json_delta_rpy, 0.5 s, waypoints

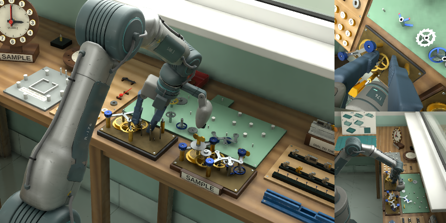R 583 -28 18, -2 33 -94, 6 -94 -33, 29. Base. Camera -617 -438 934, 79 24 -56, 32 -95 5

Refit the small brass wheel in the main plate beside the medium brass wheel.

{"arm": {"position": {"x": 0.0, "y": -2.9, "z": 31.7}, "rotation": {"roll": -0.2, "pitch": -0.4, "yaw": 0.5}, "grip": 0.35}, "base": {"forward": 0.0, "left": -0.2, "turn_left": 0.0}}
